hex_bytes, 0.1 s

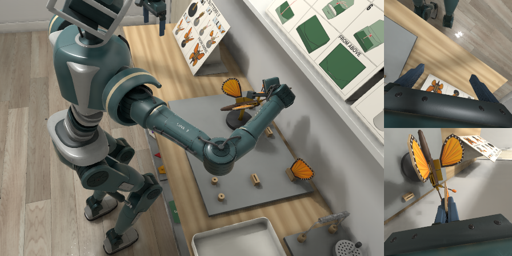R 358 761 918, 5 61 79, -30 -74 59, 3. L -91 723 1253, 0 100 0, -61 0 79, 110. Base. Camera 1003, 7 73 68, 99 -10 0

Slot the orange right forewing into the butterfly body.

80F78B85983E858846FF6800800800800800800000800800800
